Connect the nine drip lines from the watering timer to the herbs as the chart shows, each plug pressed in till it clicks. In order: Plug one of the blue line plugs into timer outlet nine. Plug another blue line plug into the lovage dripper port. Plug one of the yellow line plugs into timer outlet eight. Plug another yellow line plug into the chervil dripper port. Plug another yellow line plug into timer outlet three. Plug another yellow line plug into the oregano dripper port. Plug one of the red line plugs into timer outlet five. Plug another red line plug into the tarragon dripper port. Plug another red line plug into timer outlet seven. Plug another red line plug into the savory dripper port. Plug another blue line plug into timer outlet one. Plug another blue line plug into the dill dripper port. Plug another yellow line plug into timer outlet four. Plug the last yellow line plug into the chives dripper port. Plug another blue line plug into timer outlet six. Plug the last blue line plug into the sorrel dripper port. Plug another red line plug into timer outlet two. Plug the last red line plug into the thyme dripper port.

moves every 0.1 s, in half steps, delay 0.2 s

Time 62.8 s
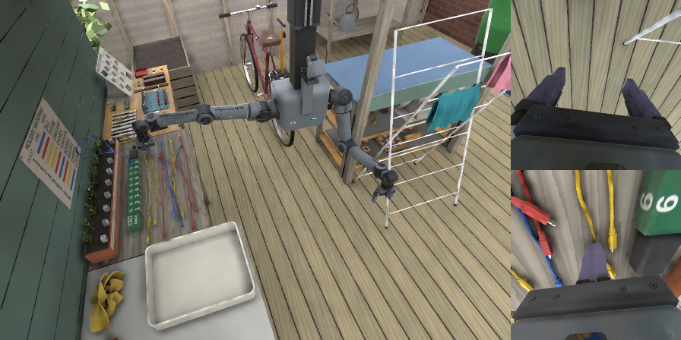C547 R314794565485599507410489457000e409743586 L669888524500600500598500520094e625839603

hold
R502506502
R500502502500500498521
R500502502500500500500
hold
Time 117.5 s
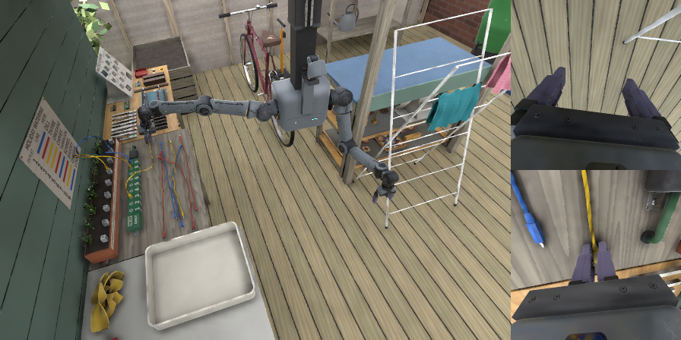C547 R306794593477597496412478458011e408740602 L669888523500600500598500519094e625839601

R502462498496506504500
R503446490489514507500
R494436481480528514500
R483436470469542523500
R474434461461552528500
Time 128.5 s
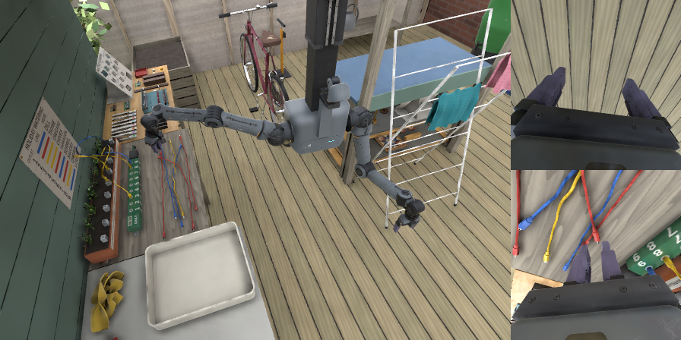C547 R336780554486599508453501412021e428724552 L685888470500600500598500519094e640839549

R498548500498498498500
R498538502
R498526502e498504496
R498514502e500500496
R498508502
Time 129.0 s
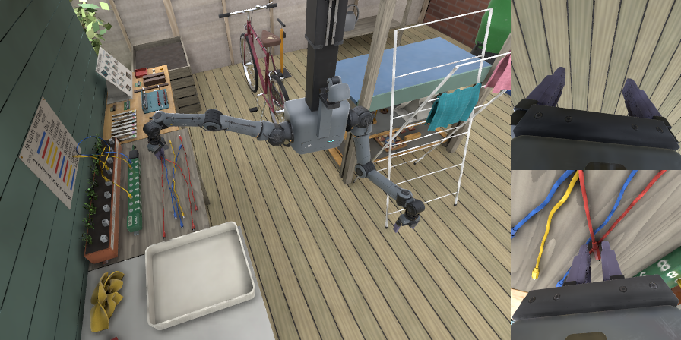C547 R336792554488599507455501411021e427729550 L685888470500600500598500520094e640839549

R498504500
hold
hold
R502500500498500500479
hold
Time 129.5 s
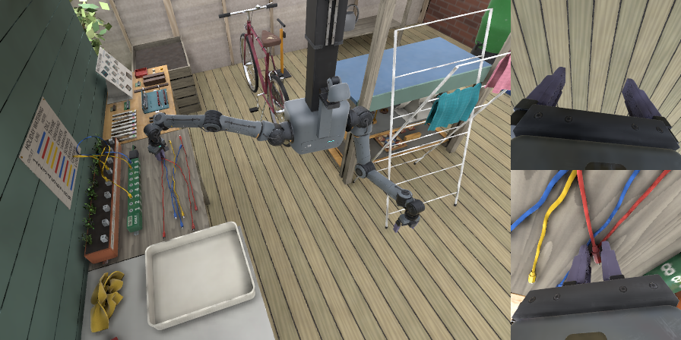C547 R335793554488599507455501411021e427729550 L685888470500600500598500519094e640839549

R500500500
hold
hold
hold
hold
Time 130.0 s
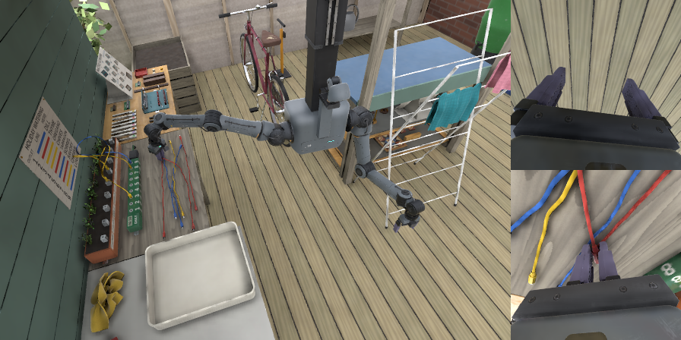C547 R336794554488599506455500411012e427729550 L685888470500600500598500520094e640839549

hold
R500490500
R502480498500502500500
R503468494496508504500
R499460486489518507500
R495462473480534514500
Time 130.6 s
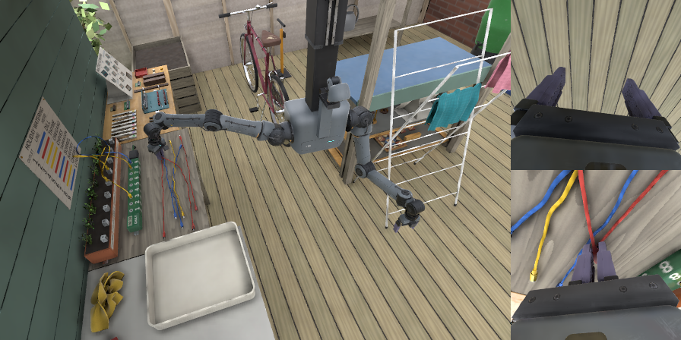C547 R336791553488599506453500412011e428726551 L685888470500600500598500520094e640839549

R490472461472548521500
R487478452465556526500
R483480450463562528500
R481480450463566530500
R481482452461566530500
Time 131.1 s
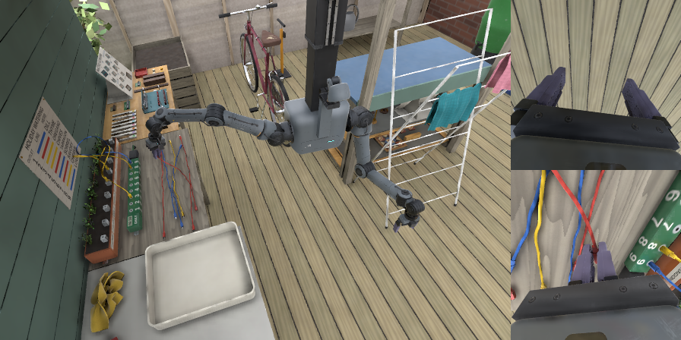C547 R333782544469595490425470441011e436712543 L685888470500600500598500519094e640839549

R483482454459564530500
R483480454457562528500e539462476
R483480452451556523500
R485480450444548520500
R485478450438542520500
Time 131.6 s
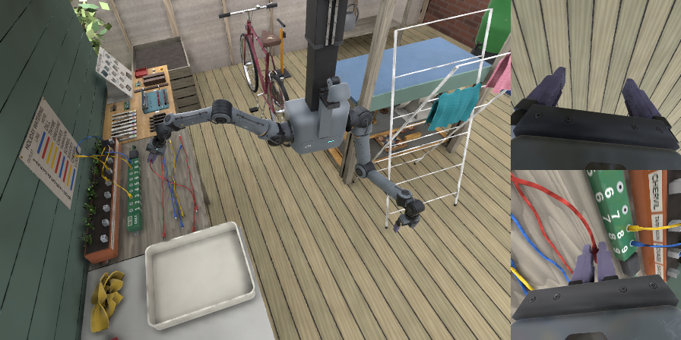C547 R328777529435575483424438518011e446701534 L685888470500600500598500520094e640839549

R485478450432538519500
R485478452430536519500
R485478452428534516500
R485476452430534517500
R481480454434532519500
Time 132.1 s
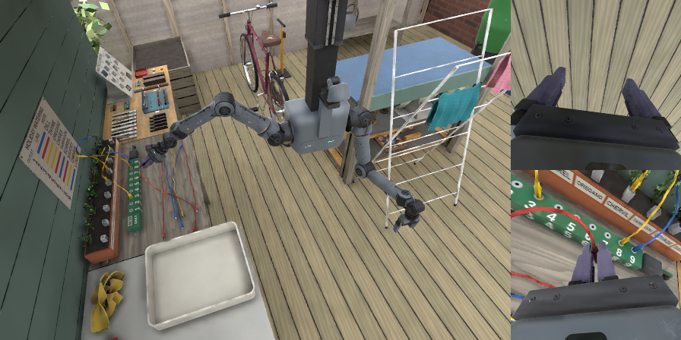C547 R324771517418550472448456573011e447699545 L685888470500600500598500520094e640839549

R469492454442528518500
R455504453454522517500
R444520458472512513500
R441534468487504511500
R454538479
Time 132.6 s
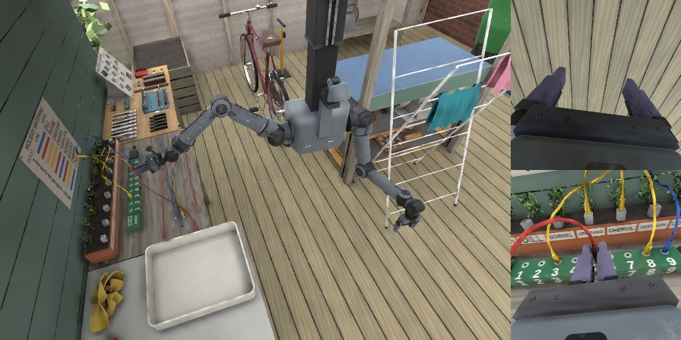C547 R314770503405520475475499597011e436711547 L685888470500600500598500520094e640839549

R471536489
R486526497502500500500
R496518500
hold
hold
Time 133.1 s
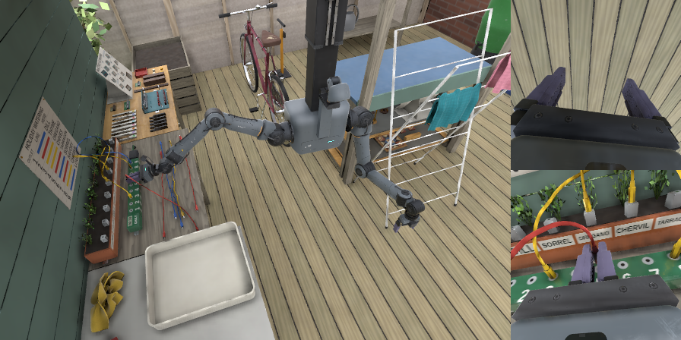C547 R307777500404516476475500597011e430722543 L685888470500600500598500519094e640839549

hold
hold
R502504500
R502506498
R502508498
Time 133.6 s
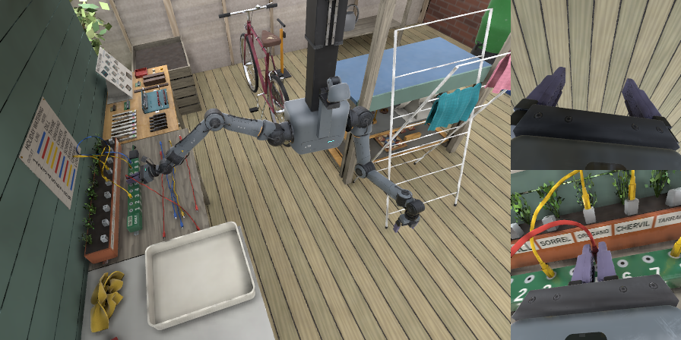C547 R307778500404517476475500597011e430722543 L685888470500600500598500520094e640839549

R500508498
R500512500
R502520502
R502526502
R502530502
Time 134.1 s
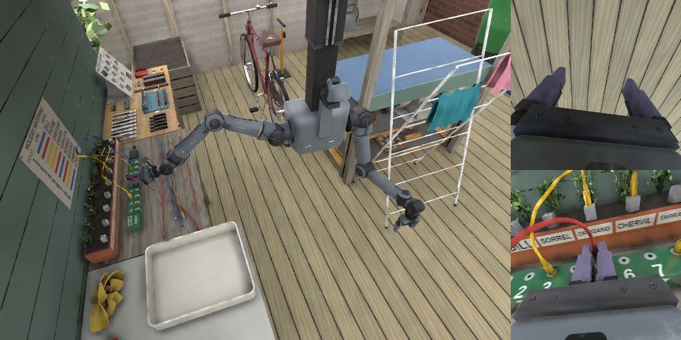C547 R307780499404516475475500597011e430723543 L685888470500600500598500520094e640839549

R504532502
R504534502
hold
hold
hold
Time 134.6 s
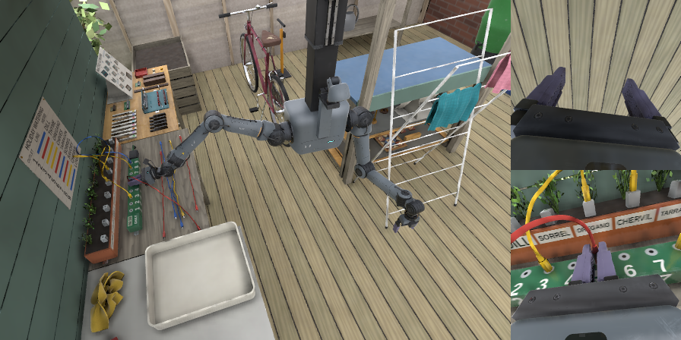C547 R307782499404514475475500597011e429724543 L684888470500600500598500520094e640839549

hold
hold
hold
hold
hold
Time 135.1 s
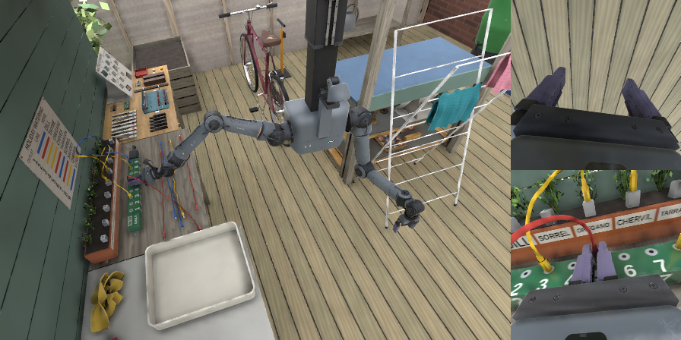C547 R307782499404514475475500597011e429724543 L684888470500600500598500520094e640839549

hold
hold
hold
hold
hold
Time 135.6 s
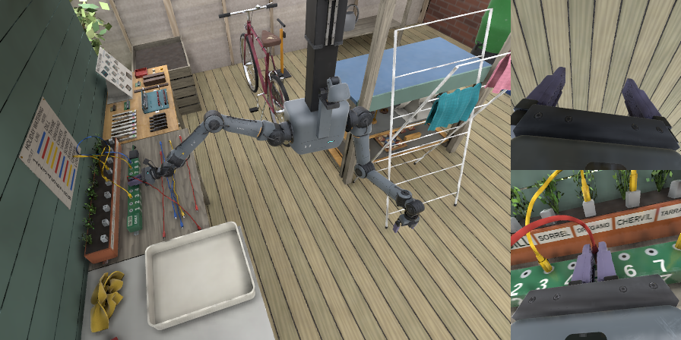C547 R307782499404514475475500597011e429724543 L684888470500600500598500520094e640839549

R502516504502500496500
R500506504502500498510
R500504504
hold
hold
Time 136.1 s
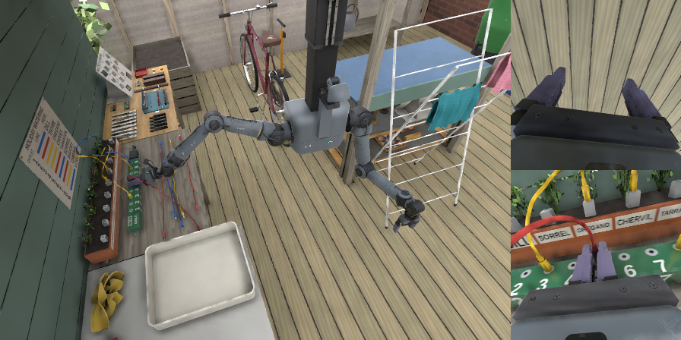C547 R307782499404514475475500597011e429724543 L685888470500600500598500520094e640839549

R500502502500500500500
hold
R502500500
R508496501
R520490504
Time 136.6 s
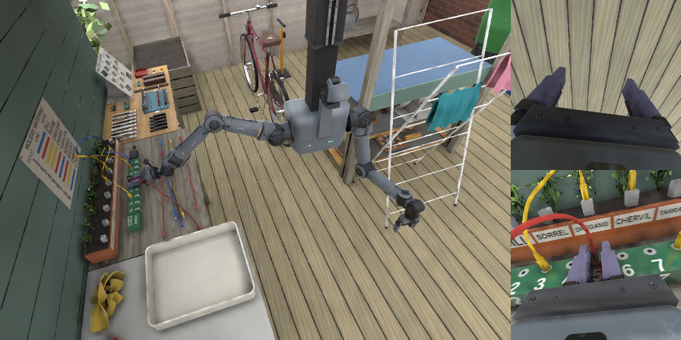C547 R307782500404515475475500597021e429724543 L685888470500600500598500519094e640839549

R535470510
R549448513
R553422512
R552404505498502496500
R554408488492502483500e559426528
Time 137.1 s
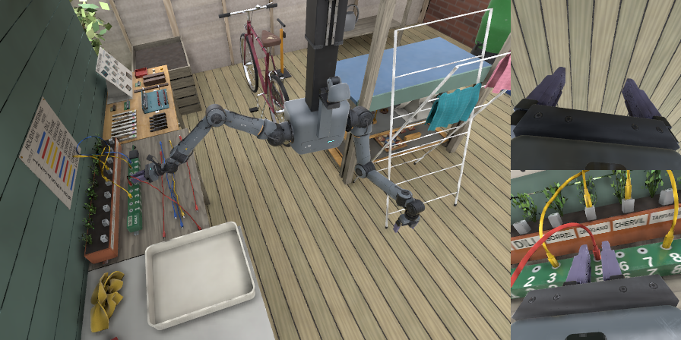C547 R318771502404515475475500597021e437710548 L685888470500600500598500519094e640839549

R562430468485502468500e556438526
R578460444477506451500e543458535
R594488426469508436500e510494553
R605500417465508428500e480528560
R610504415466508426500e458552540
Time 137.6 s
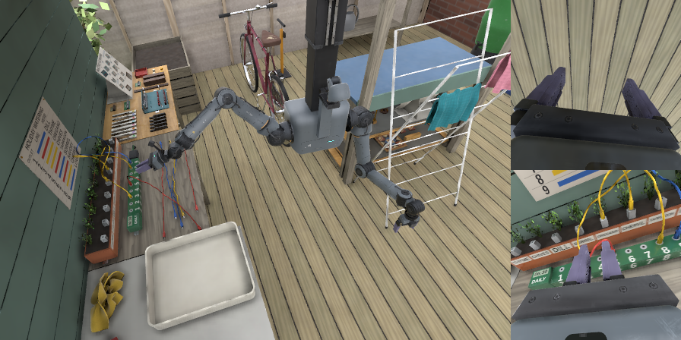C547 R335756494411538475481520596021e448697558 L685888470500600500598500520094e640839549

R612510415470514426500e452554497
R612518415477522429500e463534452
R607532419489530434500e481510414
R602544426499536438500e500496389
R602550430504542440500e511498374
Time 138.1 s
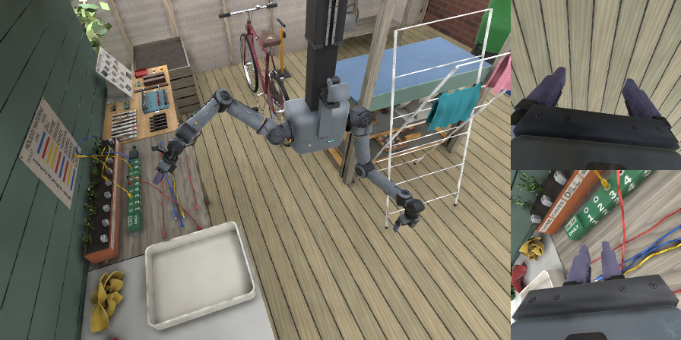C547 R368759469451582471524545586021e439706554 L685888470500600500598500519094e640839549

R602550432508544443500e518506367
R600550434510544443500e530508368
R598548434510542445500e541508376
R578538444507534456500e536514405
R554526464505522468500e524514440
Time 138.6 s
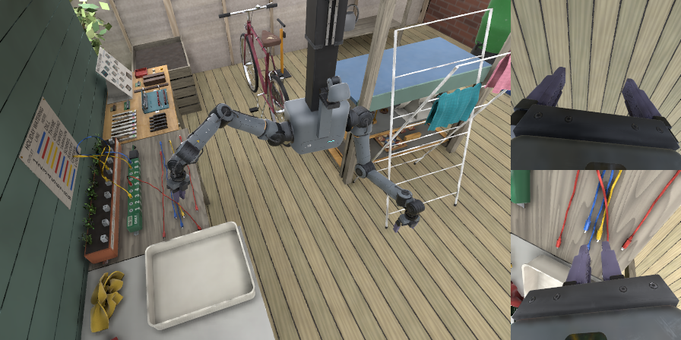C547 R393771453488599488569517570021e446707520 L685888470500600500598500519094e640839549

R530514481502512482500
hold
hold
hold
hold
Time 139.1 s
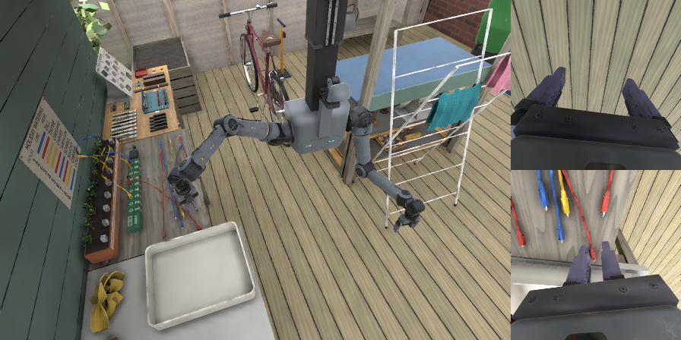C547 R403776446506599492581500559021e449709512 L685888470500600500598500519094e640839549

B505501500
B518502500
B531503501
B536503501
B529502500
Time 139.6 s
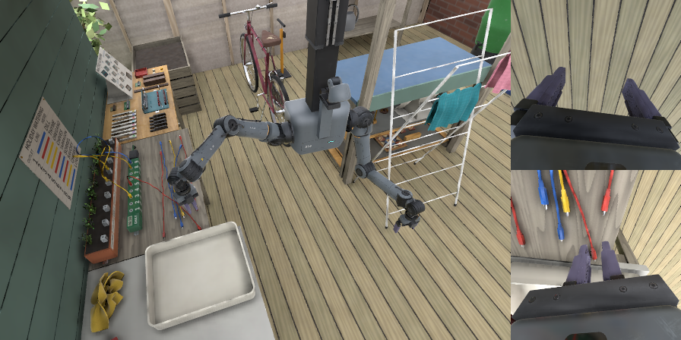C547 R405776440506600492581500559021e451709505 L686888466500600500598500520094e642839542

B514501500
hold
hold
hold
hold
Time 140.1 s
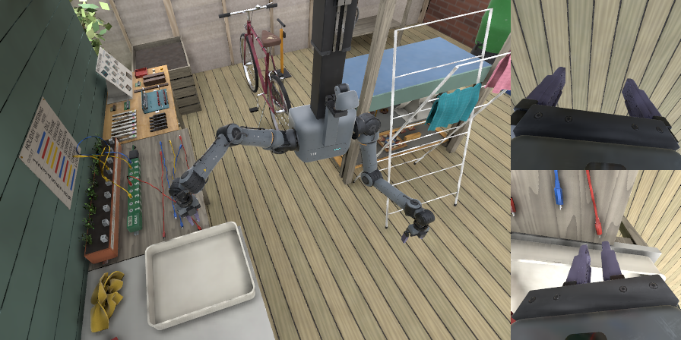C547 R407776431506599492580500559021e454709497 L689888456500600500598500520094e645839535

hold
hold
hold
hold
hold
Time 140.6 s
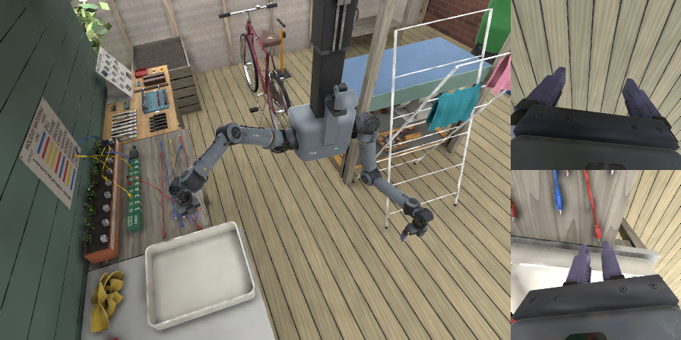C547 R407776431506599492580500559021e454709497 L689888456500600500598500520094e645839535

R500512498
R500528502
R499546508
R499560510
R501560506
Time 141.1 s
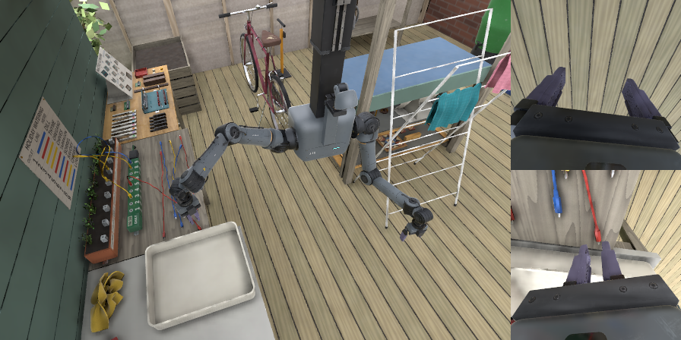C547 R407782432506599492580500559021e450711500 L689888456500600500598500520094e645839535

R502550502
R502538500
R500528498
R500516500
R500510500
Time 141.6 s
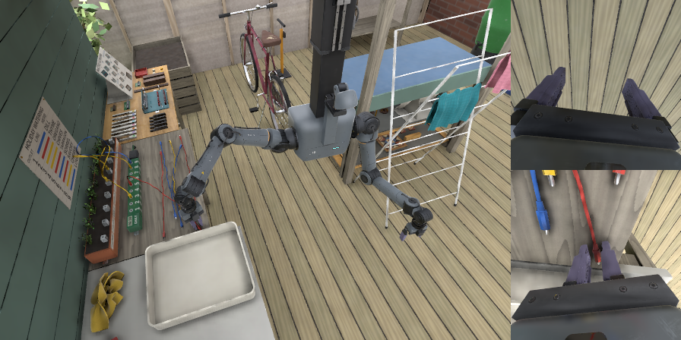C547 R407794433506599492580500559021e445717503 L689888456500600500598500520094e645839535

hold
R500508500500500500478
hold
hold
hold
hold
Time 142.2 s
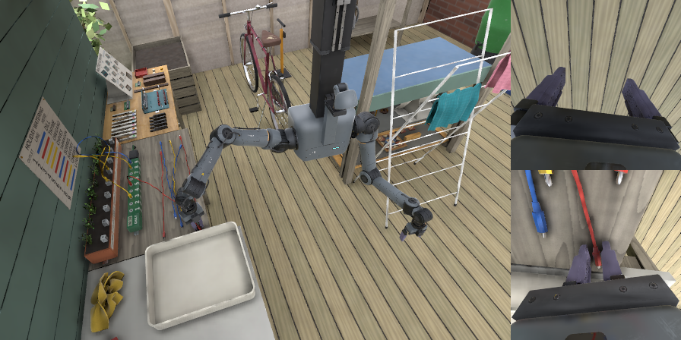C547 R407795433506600492580500559022e444717503 L689888456500600500598500520094e645839535

hold
hold
R500508500
hold
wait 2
R500500500
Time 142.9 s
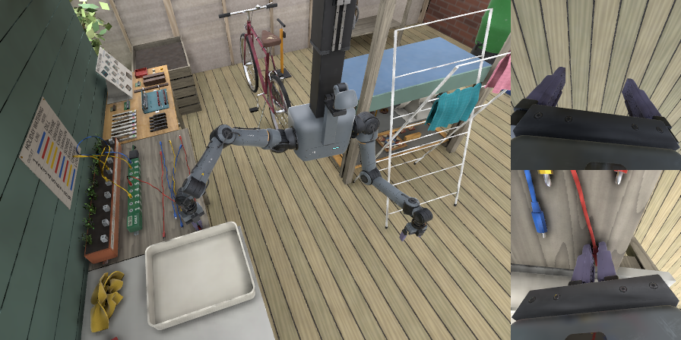C547 R407795433506600492580500559011e444717503 L689888456500600500598500520094e645839535

R498488502
R488466503500496504500
R472448501501492512500
R446440498503482526500
R420434498502470540500
R400432495503462551500
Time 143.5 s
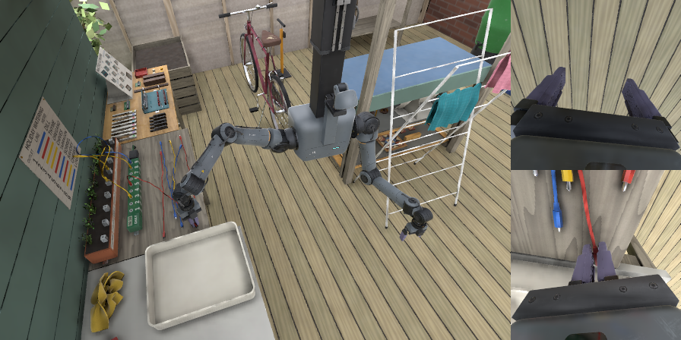C547 R398783433492599493573511568011e449712501 L689888456500600500598500520094e645839535

R384432494502456559500
R378428491503454563500
R378426491505456563500
R378426491513460564500
R378424491519464564500
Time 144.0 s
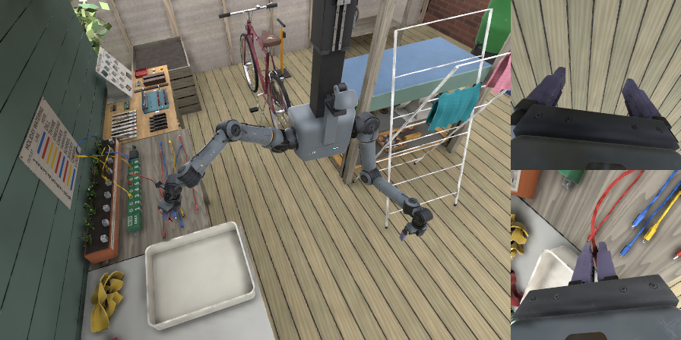C547 R370765431450585485531534589011e454706501 L689888456500600500598500520094e645839535

R380422491525468567500
R382422493527472567500
R386426498527474565500
R392432509526476559500
R404448532519482546500
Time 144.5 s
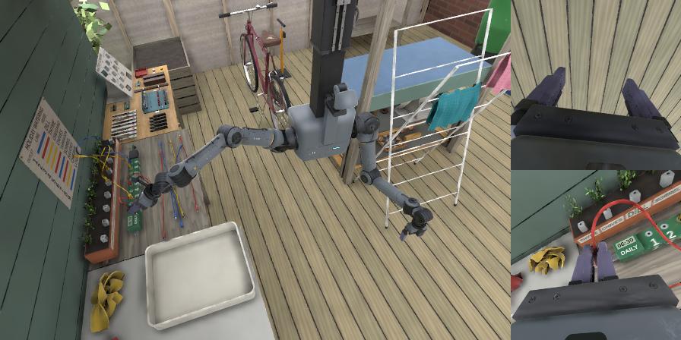C547 R335743429412543479483513598011e454712494 L689888456500600500598500520094e645839535

R415466557513488534500
R427484585506494519500
R437500602501498506500e474496560
R447506603
R454504592
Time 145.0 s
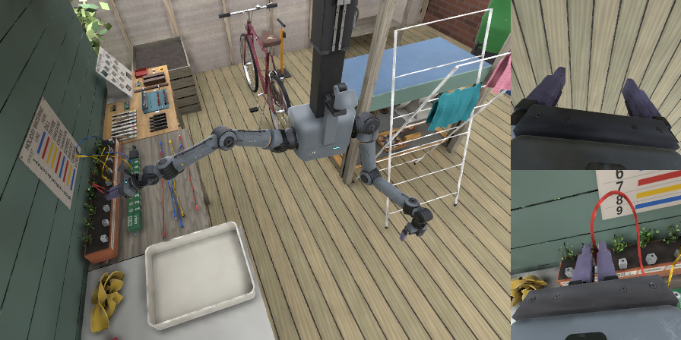C547 R314736450407526475474500597011e445715504 L689888456500600500598500520094e645839535

R467506567
R479502542
R490500519
hold
hold
